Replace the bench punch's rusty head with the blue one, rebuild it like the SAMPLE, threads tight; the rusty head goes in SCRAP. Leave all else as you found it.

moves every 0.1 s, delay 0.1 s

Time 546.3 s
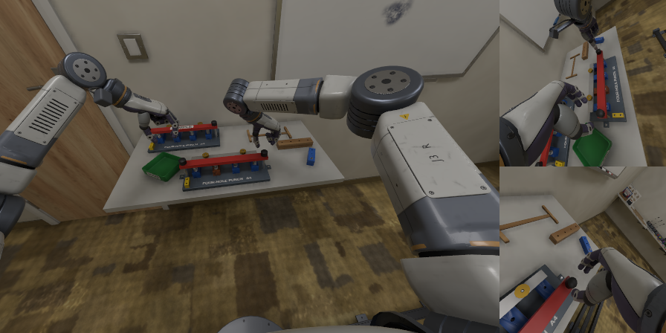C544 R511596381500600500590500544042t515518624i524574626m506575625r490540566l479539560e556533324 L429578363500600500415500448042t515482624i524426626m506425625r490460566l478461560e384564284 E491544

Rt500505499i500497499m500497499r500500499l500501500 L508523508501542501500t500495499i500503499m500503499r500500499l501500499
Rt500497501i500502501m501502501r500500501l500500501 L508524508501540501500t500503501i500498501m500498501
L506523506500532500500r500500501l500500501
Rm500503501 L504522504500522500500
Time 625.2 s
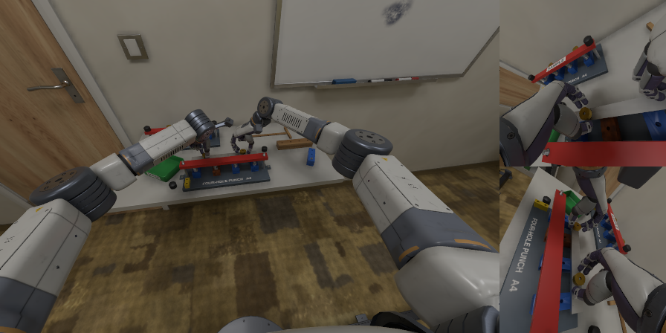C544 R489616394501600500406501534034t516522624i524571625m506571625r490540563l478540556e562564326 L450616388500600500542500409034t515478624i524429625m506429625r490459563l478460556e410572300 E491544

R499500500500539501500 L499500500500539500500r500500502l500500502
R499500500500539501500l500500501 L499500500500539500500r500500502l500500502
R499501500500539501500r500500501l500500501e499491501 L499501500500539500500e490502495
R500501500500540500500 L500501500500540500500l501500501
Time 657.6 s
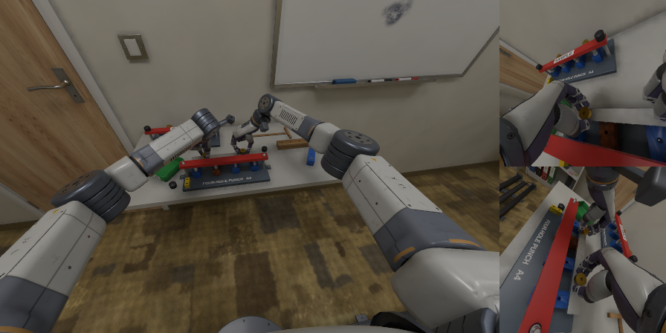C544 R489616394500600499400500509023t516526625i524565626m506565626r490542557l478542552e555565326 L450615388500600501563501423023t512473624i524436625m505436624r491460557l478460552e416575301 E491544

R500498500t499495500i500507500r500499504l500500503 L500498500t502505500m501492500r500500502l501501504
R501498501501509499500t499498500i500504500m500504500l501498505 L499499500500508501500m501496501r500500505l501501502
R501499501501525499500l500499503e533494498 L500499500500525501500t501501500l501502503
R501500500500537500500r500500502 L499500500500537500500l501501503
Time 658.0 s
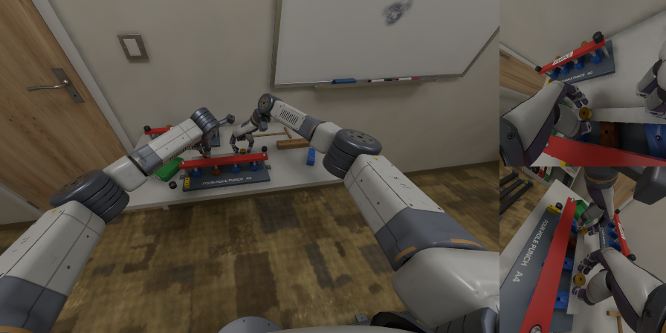C544 R489615394501600500401501516035t515522625i524572626m506572626r490540561l478540556e556564326 L450615388499600500558501418035t514478624i524429625m506428625r491460561l479461555e416575301 E491544

R500500498500541501500m500499500r500500502l500500502 L499500499500541500500i499500500r500500502l500500502e469500487
R499500499500540501500 L499500499500540500500r500500502l500500502
R499501499500539501500r500500502 L500500500500539500500
R499501500500539501500r500500502l501500502e501491500 L500501500499539499500r499500502l500500502e490502495
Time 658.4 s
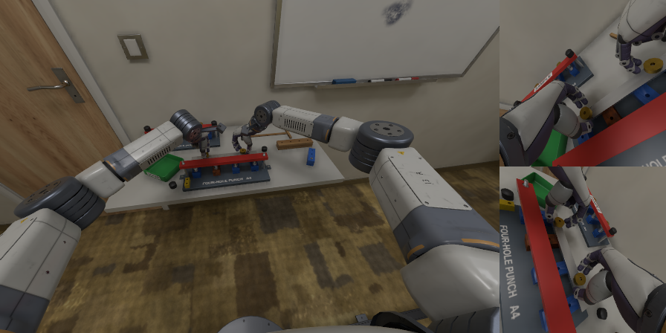C544 R489615394501600500425500566034t515522625i524572626m506571626r490540563l478540558e569559325 L450615388499600500505500400035t515478624i523429625m506429625r491460564l479461558e404575296 E491544

R499500500500540500500r500500502 L500501501499540499500
R500501501500542500500r500500502 L500501500500541499500
R500501501500542500500l500499501 L499501500501542500500r500500501
R499500501500542500500t500506500i500494500m500495500 L499501500501542500500t500495500i500504500m500505500
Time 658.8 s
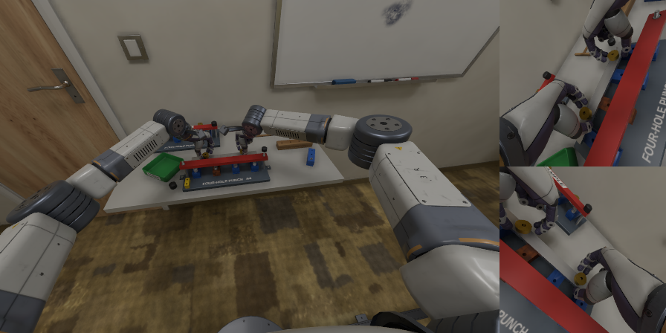C544 R489616394500600500473500596034t515522625i524572626m506571626r490540565l479540559e567555326 L450616388500600500450500413035t515478624i523429625m506429625r490460566l478461559e402576294 E491544

R499501500500543500500 L500501501500542500500
R500501500500540500500t500505500i500494500m500494500e464499503 L500501500500539500500t500495500i500504500m500505500
R500501500500526500500t500503499i499498499m500498499 L501500500500526500500t500496500i500504500m500504500
Rt501512497i499494498m500494498r500500499l500501498 Lt500501500i500504500m500503500
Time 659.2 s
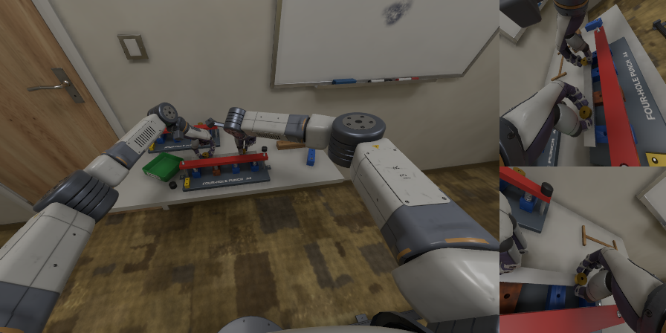C544 R489616394500600500528500596023t515527625i524565626m506566626r490540566l479539560e555555327 L450616388500600500412500453025t515474624i523433625m506434625r490460566l479461559e411573299 E491544

Rt503521493i498490497m500491496r500500497l501500497 Lt500494499i500501500m500502499r500500499
Rt503524492i499489497m500489496l501500497 Lt501486496i499504498m500506497r500500497l501499498
Rt503524492i498488497r500500497l501501497 L500500500500500500500t501487497m500505498
Rt503525491i498487496m500489495r500500497l501500497 Lt501487497m500505498r500500497l501499497
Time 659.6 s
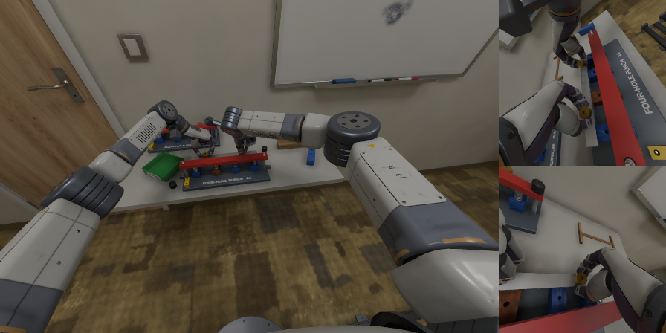C544 R489616394500600500532500595019t514530624i524564625m506564625r490540563l479539557e552554327 L450615388500600500410500457021t515472624i523436625m506436625r490460564l479461558e414572301 E491544

R500499500499491500500t504527490m499488495l500500498 L501500500500491500500t501484495i500506499m500507497r500500497
R500499500499473500500t504525491i498488496m499489496r500500497l500500498 L500500500500473500500t501482494r500500497l500500498e472508487
R500499500500459500500t503522492i499489496m500491496l500500498 L500500500501459500500t502478492i499508498m499509496r500500497l500500498
R500499500500454500500t502521493i499490497m501492497r499501497l500501498e536501496 L501500500501454500500t502478492m499510496l500500498
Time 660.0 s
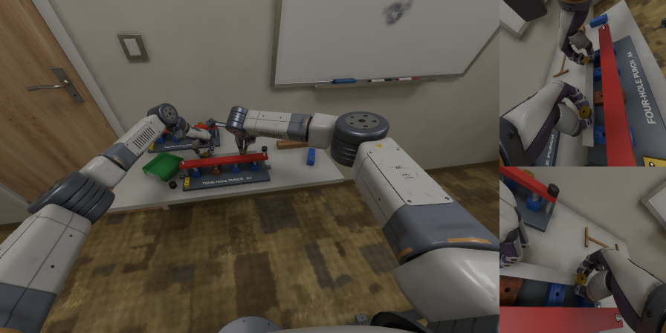C544 R489616394500600499508501600019t515530624i523564625m505563625r491540560l479540554e556554327 L450616388499600500423499437020t515471624i524436625m507436625r490460561l479460555e409574298 E491544

R500499500500455501500t501519494i499491497m500493497l500501498 L501500500500455499500t502476491i498510496m499511495r500499497l500499498e485505491
R500499500500457501500t501518494m500493497e521501497 L501499501500457499500m500512495l500499498
R500499500500459501500t501517495i498492498m500494497r500501499l500501499 L501499501500459500500t504475491r500499498l500499498
R500499501500461500500t501515496l500501499 L501499501500460500500r500499498l500499498
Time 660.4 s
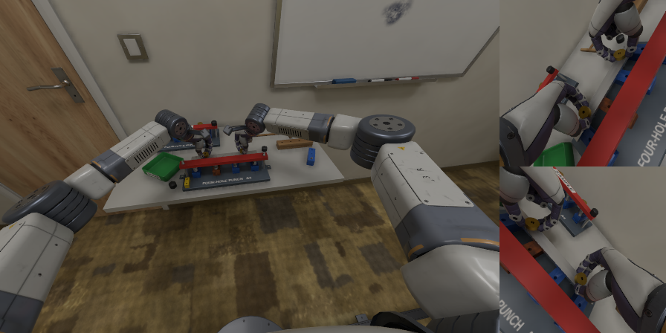C544 R489615394500600499449501586019t515530624i524564625m506563625r490541557l479541552e568555325 L450615388500600500474500403019t514471624i523437624m506436624r490459558l478459553e401576294 E491544

R500499501500461500500t501516495r500501499 L500499501500460500500
R500500500501461500500t501517495m500494498r500501499 L500499501500460501500
R500500500501459500500 L500499501500459501500r499498499
R500499501500457500500 L501499501500457501500t504476492i499508498m499511496r500499500
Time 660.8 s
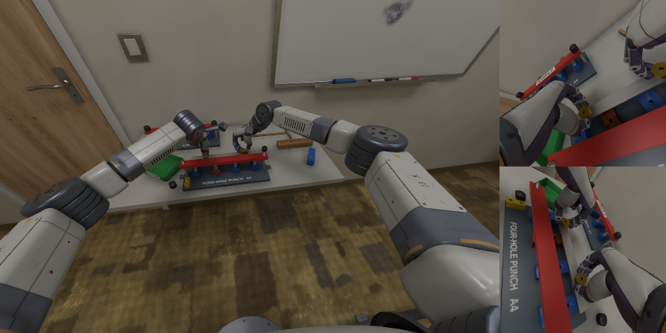C544 R489615394500600500411500546020t515529624i523564625m506563625r490542556l478542551e568561325 L450615388500600500529500404019t514471624i523437624m506436624r490458556l478458551e406576297 E491544

R500500500500465500500t500508498i500496499m500497499 L500499501500466500500t502488497i499504499m500505498
R499500500500482500500t499500500i500500499m500501500 L500499501500482500500t500501500i500499500m501500500r500501500
R500500499500493499500t499498500i500502500m500503500 L500499501500493501500t501502500i500497500m501498500r500501500
R500499499t500496500i499505500m500505500 Lt501504500i500496500m500496500
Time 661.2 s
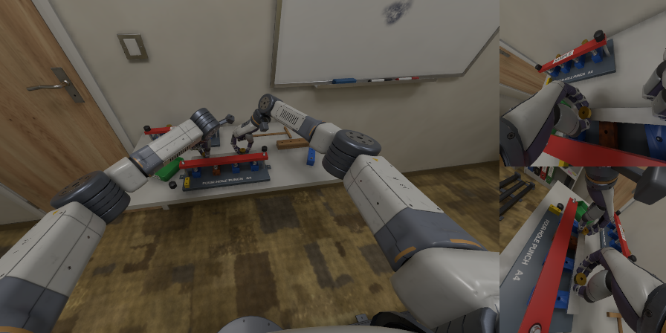C544 R489615394500600500400500509022t515527625i524565625m506564625r490542556l478542551e556565326 L450615388500600501563500422022t513473624i523436624m507435625r490458556l478458551e416576301 E491544

R500498500t500494499i500507500m500506500r500498502l500499502 L500498500t501505500i500494501m499494500r500501502l500501502
R500498500500501500500t500495500i500505500r500499504l500499503 Lt501505500i500496501r500501504l500501503
R500499500500512500500t500498500m500503500l501497504e516496499 L500499499499511500500t501503500m500497500l501503504e488497497
R501500500500528500500r500499506l501499505 L500500500499528500500t501501500i500499500r500501506l501501505
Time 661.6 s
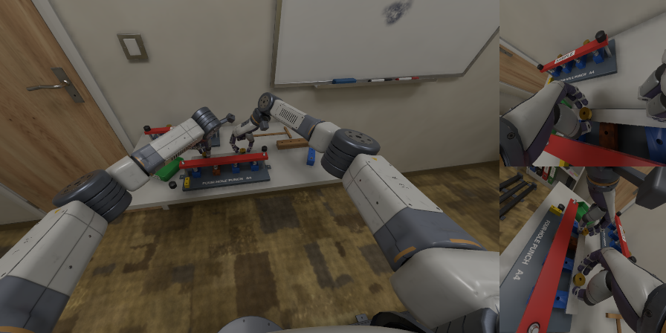C544 R489614394500600500400500510034t515522624i523571625m506570625r490541559l478540553e555564326 L450614388499600501563501422033t514478624i524430625m506429625r490459559l478459553e417575301 E491544

R501500499500538500500r500499505 L499499500500539500500i500499500
R500500498500540500500r500500504l500500503 L499500499500541500500r500500504l500500503
R499500499500539501500r500500502 L499500499500539499500i500499500r500500502
R500501500500539501500r500500502l500500502 L499501500500538499500r500500502l500500502
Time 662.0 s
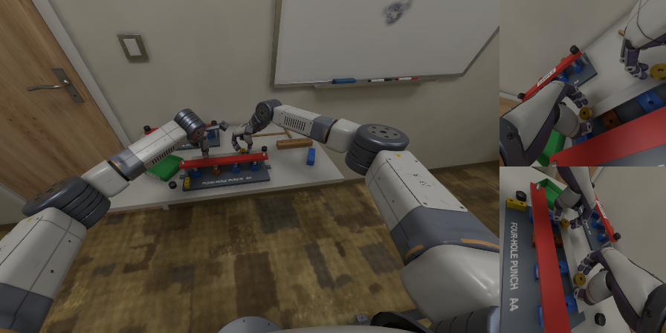C544 R489614394501600500418501557034t515522624i523571625m506571625r490540565l479539558e568561325 L450614388499600500516500401035t515478624i524429625m506429625r490460565l478461558e406575297 E491544

R500501500499539501500 L500501501500539499500
R500500501499541500500e490492502 L500501501500540500500e493496497
R499501501500542500500 L500501500500542500500
R499501500500543500500 L498500500500542500500
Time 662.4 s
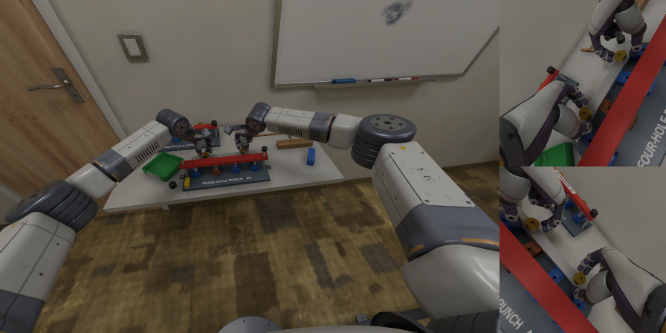C544 R490615394500600499461501592034t515522624i523571625m506571625r490540566l478539560e568555325 L450615388499600500461500408035t515478624i524429625m506429625r490460566l478461560e401576294 E491544

R499501500500543500500t500505500i500496500m500496500 L499500500500542500500t500496500i500504500m500504500
R499501500500543500500e465496503 L500500500500542500500
R500501500500537500500t500505500i500495500m500496500 L501501500500538500500t500496500i500504500m500504500
R500500500500523499500t500504500i500495500m500496500 L501501500501523500500t500497500i500504500m500504500
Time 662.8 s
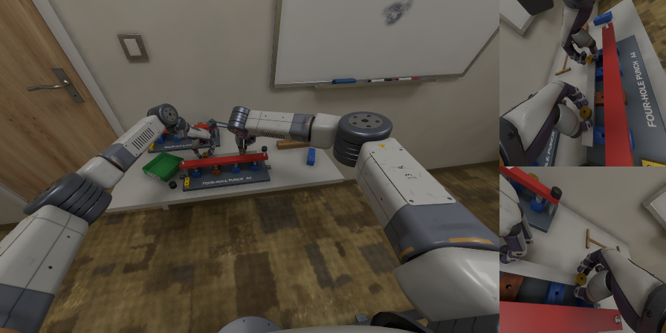C544 R489615394500600500519500598027t515526624i523568625m506568625r490540566l478539560e558555327 L450615388500600500416499445028t515475624i524432625m506432625r490460566l478461560e408574298 E491544

Rt500501500i501500500m500501500 L501500500501509500500t500497500i500504500m500504500
Rt500508498i500498499m500498499r500500499l501500499 Lt500499500i500499500m499500500
Rt501518494i499493497m500493497r500500497l501500497 Lt501492498i500502499m500502499r500500498l501500499
R500501500500495500500t503527490i498488496m500488495 L500501501500494500500t501486497i499505499m500504498r500500497l501500497
